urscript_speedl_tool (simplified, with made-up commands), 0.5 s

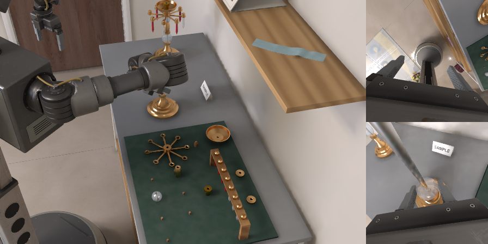R -73 1192 1515, 42 70 58, 81 0 -59, 53. L -502 948 1487, 0 100 0, 82 0 -57, 110. Base. Camera 1312, 1 68 74, 100 -1 0

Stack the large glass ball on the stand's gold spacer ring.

right: speedl(in_tool([-0.002, 0.000, 0.002, -0.01, 0.01, 0.00]), a=5)
right: rq_move(98)
left: speedl(in_tool([0.000, 0.000, 0.000, 0.00, 0.00, 0.00]), a=5)
left: rq_move(0)
set_base([0.000, 0.000, 0.000])
